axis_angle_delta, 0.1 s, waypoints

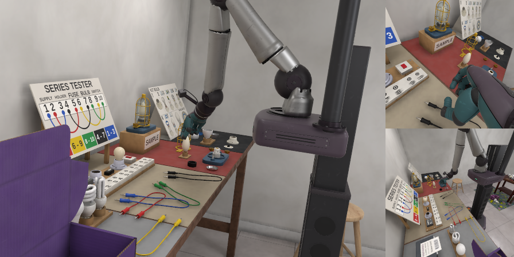R 453 -133 149, 33 13 -94, 37 -93 0, 10, tips 18 29 107, 18 64 108, 6 43 74, -10 40 66, -21 39 60. Base. Camera 14 1291 506, 26 -94 -21, -95 -29 9

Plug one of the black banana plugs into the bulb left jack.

position: -0.1 0.0 -8.2; rotation: -0.24 -0.91 0.35 0.3; gripper: 0.9; thumb: 0.0 0.0 0.0; index: 0.0 0.0 0.0; middle: 0.0 0.0 0.1; ring: 0.0 -0.1 0.0; little: 0.0 0.0 0.0
base: 0.0 0.0 0.0
